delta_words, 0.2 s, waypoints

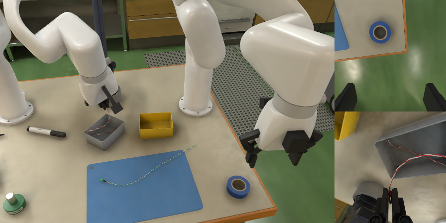R -196 551 690, -2 94 34, -76 20 -61, 5. L 237 471 398, 0 100 0, 100 0 8, 89. Camera 662, 1 65 76, 100 -1 0

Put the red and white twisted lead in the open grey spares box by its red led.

R right 1 down 8 near 6 tipaway 1 ccw 14 tipleft 1 close 4 L right 0 tipaway 0
